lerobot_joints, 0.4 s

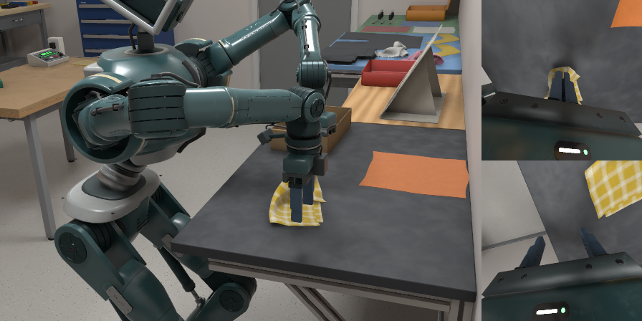R joints 113 38 -112 106 -74 79 64, 441 -155 875, 0 0 -100, 2 100 0, 69. L joints 124 30 -123 115 113 -66 145, 389 110 868, -1 -1 -100, 96 -28 0, 3. Torso joints 267. Base. Camera 683 -1078 1358, -35 86 -37, 93 36 -4
{"right_j1.pos": 113.2, "right_j2.pos": 38.3, "right_j3.pos": -111.7, "right_j4.pos": 105.7, "right_j5.pos": -74.2, "right_j6.pos": 79.2, "right_j7.pos": 63.7, "right_grip.pos": 63, "left_j1.pos": 124.2, "left_j2.pos": 30.1, "left_j3.pos": -122.8, "left_j4.pos": 114.9, "left_j5.pos": 113.0, "left_j6.pos": -66.4, "left_j7.pos": 145.3, "left_grip.pos": 3, "t1.pos": 266.5, "forward.pos": 0.0, "left.pos": 0.0, "turn_left.pos": 0.0}

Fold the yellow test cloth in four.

{"right_j1.pos": 114.7, "right_j2.pos": 35.9, "right_j3.pos": -113.8, "right_j4.pos": 109.3, "right_j5.pos": -73.6, "right_j6.pos": 76.0, "right_j7.pos": 85.8, "right_grip.pos": 60, "left_j1.pos": 124.1, "left_j2.pos": 30.0, "left_j3.pos": -122.9, "left_j4.pos": 115.0, "left_j5.pos": 112.9, "left_j6.pos": -66.3, "left_j7.pos": 145.4, "left_grip.pos": 4, "t1.pos": 267.4, "forward.pos": 0.0, "left.pos": 0.0, "turn_left.pos": 0.0}
